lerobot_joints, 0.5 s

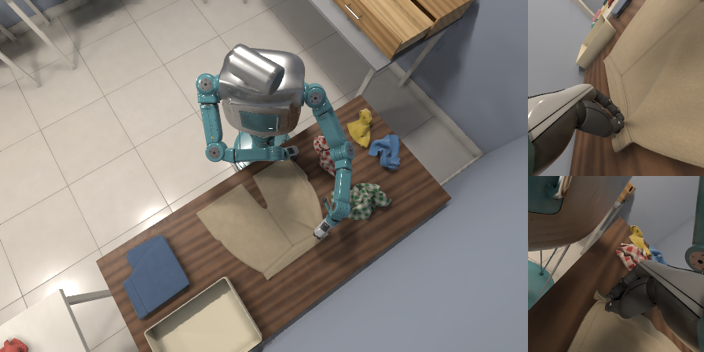R joints 69 -5 -87 95 75 -65 -28, 262 173 37, 0 0 -100, -54 84 0, 0, tips 13 34 125, 21 48 125, 3 50 126. L joints 55 37 -28 66 59 -64 -35, 648 357 31, 8 12 -99, -81 58 0, 0, tips 15 -46 123, 21 -56 124, 4 -43 123. Torso joints 246. Base. Camera 824 92 1487, -29 -3 -96, -11 99 0
{"right_j1.pos": 68.5, "right_j2.pos": -5.0, "right_j3.pos": -86.6, "right_j4.pos": 95.1, "right_j5.pos": 75.2, "right_j6.pos": -65.0, "right_j7.pos": -28.1, "right_grip.pos": 0, "right_thumb_x.pos": 13.4, "right_thumb_y.pos": 34.3, "right_thumb_z.pos": 124.6, "right_index_x.pos": 21.1, "right_index_y.pos": 47.9, "right_index_z.pos": 124.9, "right_middle_x.pos": 3.0, "right_middle_y.pos": 50.0, "right_middle_z.pos": 125.7, "left_j1.pos": 55.0, "left_j2.pos": 37.1, "left_j3.pos": -27.7, "left_j4.pos": 65.8, "left_j5.pos": 58.9, "left_j6.pos": -63.5, "left_j7.pos": -35.2, "left_grip.pos": 0, "left_thumb_x.pos": 14.6, "left_thumb_y.pos": -46.3, "left_thumb_z.pos": 122.6, "left_index_x.pos": 20.9, "left_index_y.pos": -56.2, "left_index_z.pos": 124.1, "left_middle_x.pos": 4.0, "left_middle_y.pos": -42.6, "left_middle_z.pos": 123.3, "t1.pos": 245.6, "forward.pos": 0.0, "left.pos": 0.0, "turn_left.pos": 0.0}

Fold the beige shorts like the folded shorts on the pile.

{"right_j1.pos": 74.8, "right_j2.pos": -4.1, "right_j3.pos": -86.8, "right_j4.pos": 97.6, "right_j5.pos": 80.5, "right_j6.pos": -64.0, "right_j7.pos": -25.7, "right_grip.pos": 0, "right_thumb_x.pos": 20.3, "right_thumb_y.pos": 75.3, "right_thumb_z.pos": 103.6, "right_index_x.pos": 17.8, "right_index_y.pos": 23.7, "right_index_z.pos": 111.4, "right_middle_x.pos": 5.5, "right_middle_y.pos": 35.7, "right_middle_z.pos": 117.6, "left_j1.pos": 56.9, "left_j2.pos": 37.9, "left_j3.pos": -27.6, "left_j4.pos": 67.7, "left_j5.pos": 58.9, "left_j6.pos": -66.5, "left_j7.pos": -33.5, "left_grip.pos": 0, "left_thumb_x.pos": 20.3, "left_thumb_y.pos": -77.9, "left_thumb_z.pos": 103.7, "left_index_x.pos": 19.7, "left_index_y.pos": -35.0, "left_index_z.pos": 113.7, "left_middle_x.pos": 5.8, "left_middle_y.pos": -34.0, "left_middle_z.pos": 118.0, "t1.pos": 246.3, "forward.pos": 0.1, "left.pos": -0.2, "turn_left.pos": 0.0}
